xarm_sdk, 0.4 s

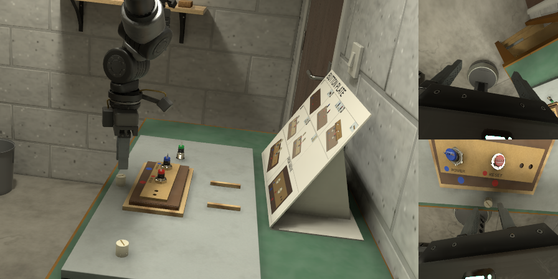R 220 -480 79, 0 0 -100, -44 -90 0, 40. L 651 53 220, 0 0 -100, 0 -100 0, 110. Base. Camera -313 -1330 498, 64 69 -34, 76 -64 11
right.set_servo_cartesian([219.8, -479.9, 79.3, -180.0, -0.1, -26.2])
right.set_gripper_position(312)
left.set_servo_cartesian([651.4, 53.3, 220.3, -180.0, 0.0, 0.0])
left.set_gripper_position(850)
base.move(0.0, 0.0, 0.0)

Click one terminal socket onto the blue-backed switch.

right.set_servo_cartesian([219.7, -479.5, 64.1, -179.9, 0.0, -26.0])
left.set_servo_cartesian([651.4, 53.6, 220.0, -180.0, 0.0, 0.0])
base.move(-0.1, 0.0, 0.0)
